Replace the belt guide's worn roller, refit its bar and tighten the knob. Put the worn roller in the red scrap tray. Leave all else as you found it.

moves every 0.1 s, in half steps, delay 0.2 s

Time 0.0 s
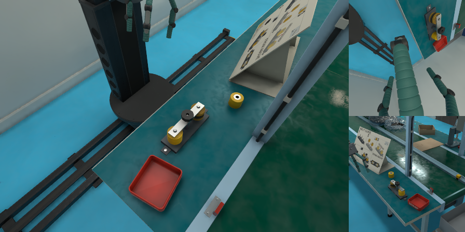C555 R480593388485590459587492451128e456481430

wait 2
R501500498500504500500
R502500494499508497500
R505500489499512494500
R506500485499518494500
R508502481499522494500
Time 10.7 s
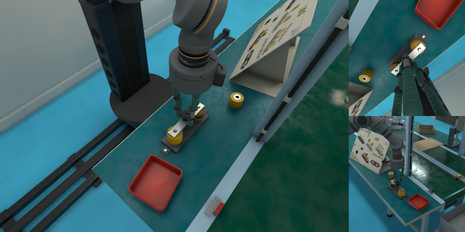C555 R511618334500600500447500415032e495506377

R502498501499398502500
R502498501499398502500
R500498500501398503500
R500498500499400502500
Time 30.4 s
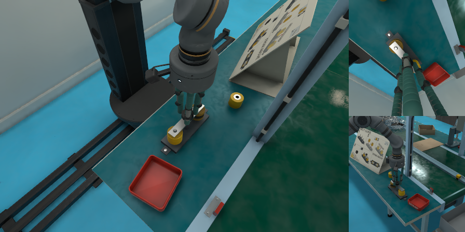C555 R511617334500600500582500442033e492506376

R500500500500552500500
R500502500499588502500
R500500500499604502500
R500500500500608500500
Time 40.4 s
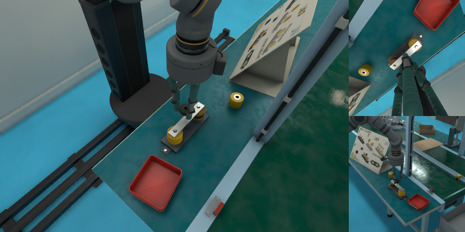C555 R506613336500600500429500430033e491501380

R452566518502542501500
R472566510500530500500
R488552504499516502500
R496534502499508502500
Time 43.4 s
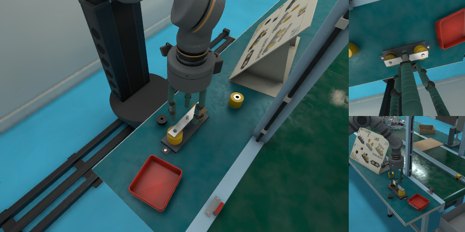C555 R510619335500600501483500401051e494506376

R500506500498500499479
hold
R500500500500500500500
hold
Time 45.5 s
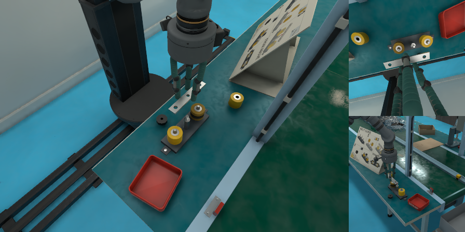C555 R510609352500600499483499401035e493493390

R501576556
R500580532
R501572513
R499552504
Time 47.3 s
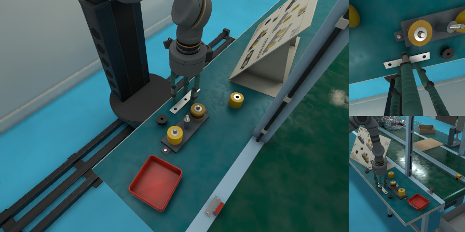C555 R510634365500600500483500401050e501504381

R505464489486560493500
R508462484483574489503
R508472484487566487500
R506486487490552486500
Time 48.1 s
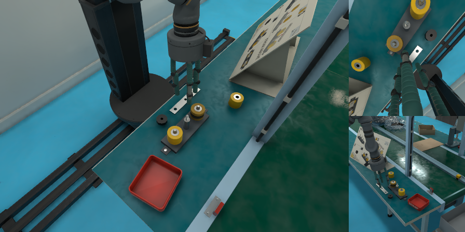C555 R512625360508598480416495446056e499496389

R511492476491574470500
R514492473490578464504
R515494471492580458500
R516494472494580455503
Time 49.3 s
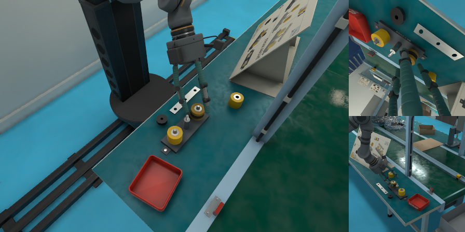C555 R520623345526579445463561570066e501506380

R498512499
R500506500
R500504500500500500480
hold
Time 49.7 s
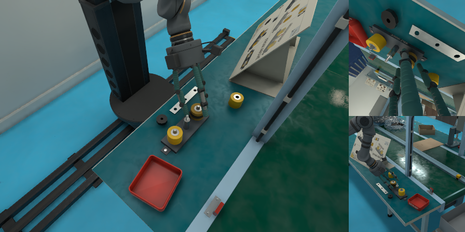C555 R520626345527579444466562571064e502510378

hold
hold
hold
hold
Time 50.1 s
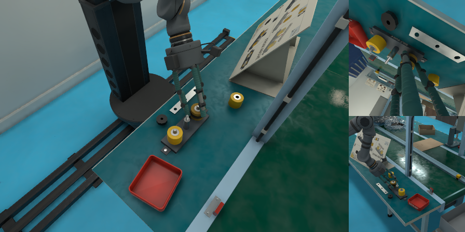C555 R519627345527579444466562571050e502510377

hold
R504498501500500500504
hold
hold
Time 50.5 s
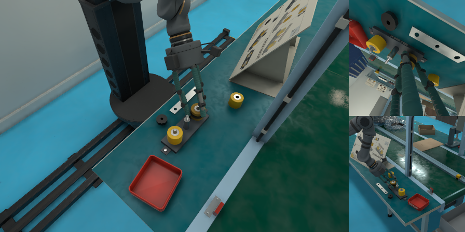C555 R519627345526579444467561572050e502510377

hold
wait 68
R504476501
R504452501e485450540
R504434501
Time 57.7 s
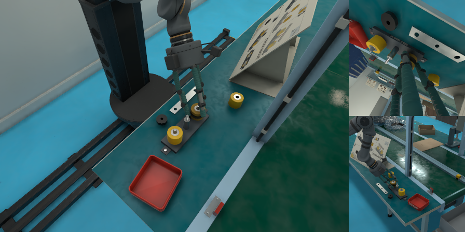C555 R519625345526579444467561572050e502508379

R502424497e476428578
R493420478e468432580
R478426454e462448559
R463462426499502502500
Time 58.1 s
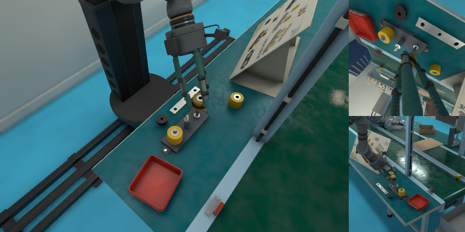C555 R519610343527579445467562571050e496494394

R453500405
R455518399498504499500
R455520402
R455520406498502499500
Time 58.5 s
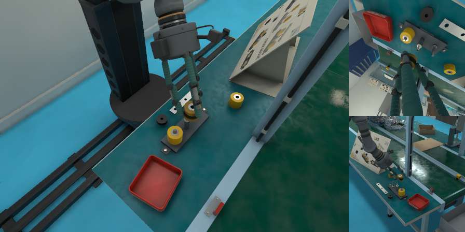C555 R510607324525579444467561572049e488494388

R454522404498504499500
R454524404
R456522405498502499500
R458520409498502499500
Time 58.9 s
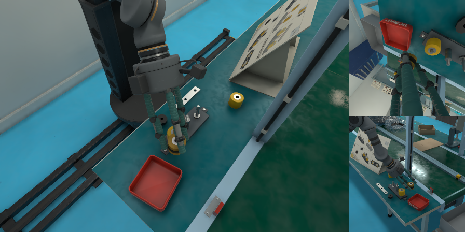C555 R500612303524579444469561573049e479504375

R461518418498502499500
R475518444
R489518473
R501510488
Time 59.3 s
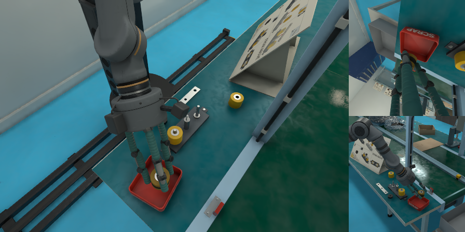C555 R492617286523580444470561574049e469514366

R503504495
R501500498500502500500
hold
hold
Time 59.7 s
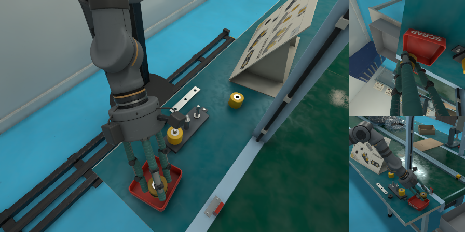C555 R492619285523579443471561573049e469516364

hold
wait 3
R502522504
R504542505
R505546503
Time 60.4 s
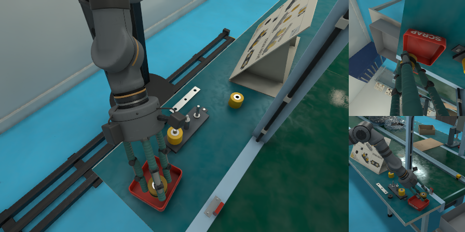C555 R492619285523579443471561573049e470517364

R503538502
R499526502
R498514499
R500508500
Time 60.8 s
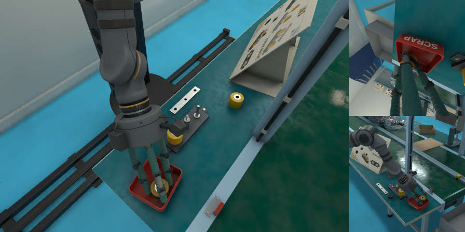C555 R493629286523579443471561573049e472523362

R500502500500500500510
R499500502500500500509
hold
R500502500
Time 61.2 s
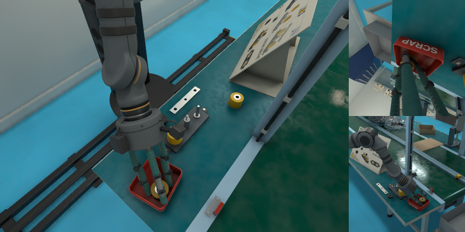C555 R493630286523579443471561573052e472524361

hold
hold
R500478500
R500452500500498500500
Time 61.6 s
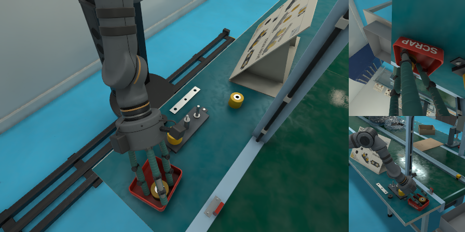C555 R493631286523579443471561573058e472524361

R502424504
R509410511500496500500
R527420535500494500500
R546442560500492500503
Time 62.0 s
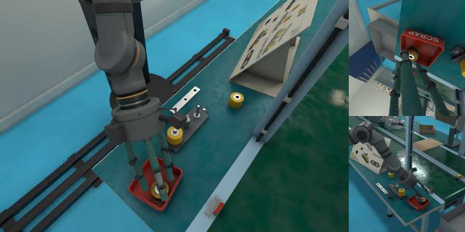C555 R494615286524579443469562572059e470513366

R567474576503492499500
R571504584503492499500
R570518586502492501500
R567518587500492500500
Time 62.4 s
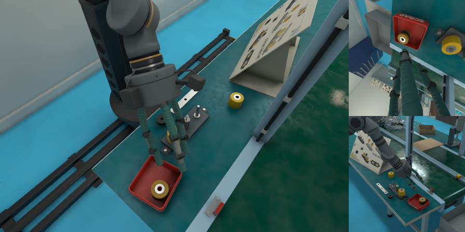C555 R506608302527579445466561571061e478502375

R569516588500492500500
R568516585502494501503
R569518583502494501500
R568518585502492501504
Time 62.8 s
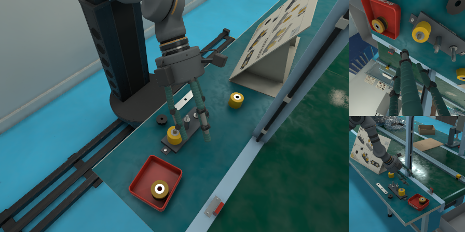C555 R520612321530579446462562569062e491499382

R567518586500492500500
R568516585500494500500
R568518585502494501500
R566518584502492501500
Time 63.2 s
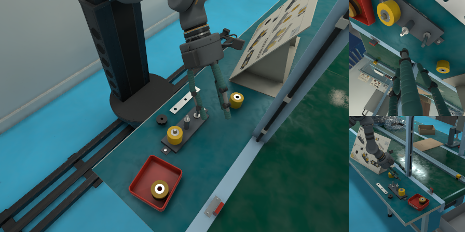C555 R535615339533579448458562567066e505500389

R564516580500492500500
R557514573500494500503
R542510552
R525506531501498498500
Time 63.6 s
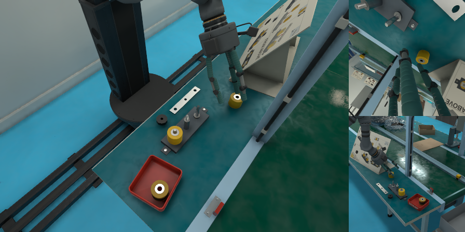C555 R547619355535579449455562564066e516501395

R512504515
R504502505
R502500501
hold
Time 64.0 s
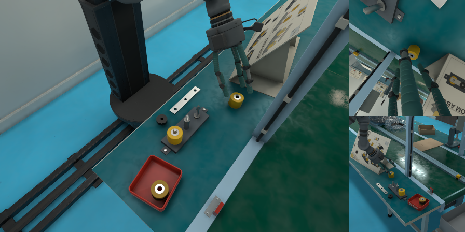C555 R552620361536579450454562564069e523503399

hold
R500500500
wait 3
R500506500500500500494
R500514500500500500491
R500530500
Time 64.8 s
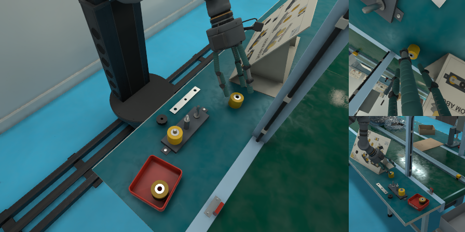C555 R552620361536579450454562564068e524503399

R500542500
R500538500
R500528500
R500518500
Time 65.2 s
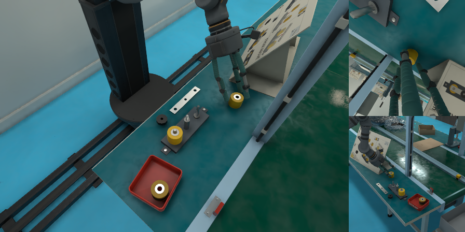C555 R552628361536579450454562564060e527511395

R500510500
R500506500
hold
hold
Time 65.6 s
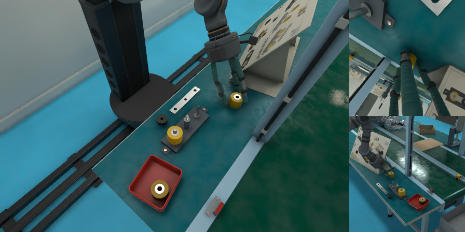C555 R552631361536579450454562564060e528514394

R500500500500500500483
hold
hold
hold
hold
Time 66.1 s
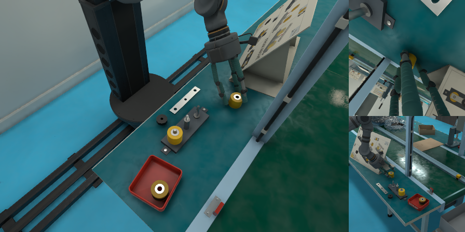C555 R552631361536579450454562564050e528514394

hold
hold
R500500500500500500492
hold
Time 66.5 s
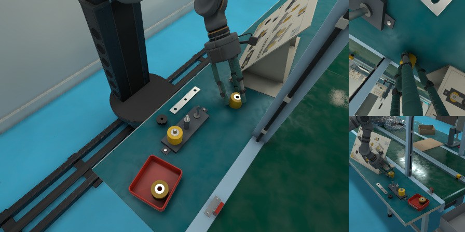C555 R552631361536579450454562564048e528514394

hold
hold
R500500500500500500504
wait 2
R496482499
R491464496
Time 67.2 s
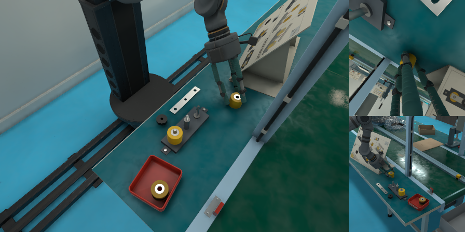C555 R552631361536579450454562564047e528514394

R470452487500502500500
R448448477500506500500
R431454466500508500500
R424464463500508500500e426466496
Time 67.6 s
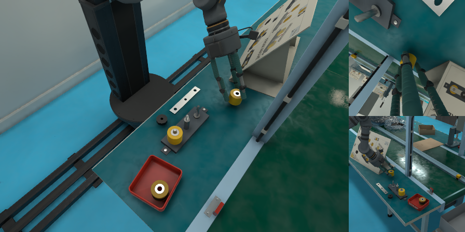C555 R548623359535579450455561565047e520504395

R419468462500508500500e421470502
R420466465500508500500e424472509
R424468466500508500500e434474511
R434476470500508500500e447482510
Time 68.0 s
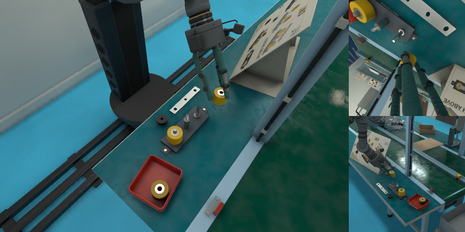C555 R533616352533579448459561567047e507498394

R457492481499506502500e472496503
R481506489e490508500
R493508496
R498504499500502500500
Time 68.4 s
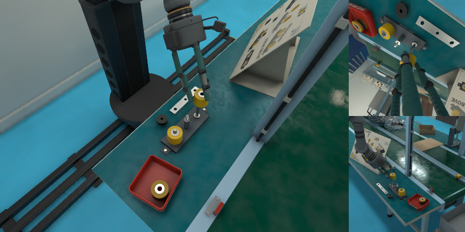C555 R519611346530579447462561569047e495495396

hold
Re502502508
R500500500
hold
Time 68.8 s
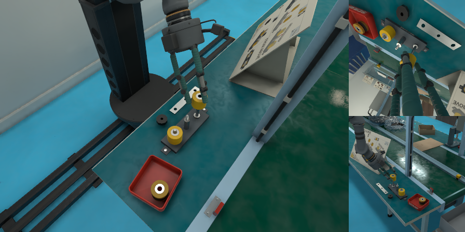C555 R518612346529579446463561569047e495496396

hold
hold
hold
hold
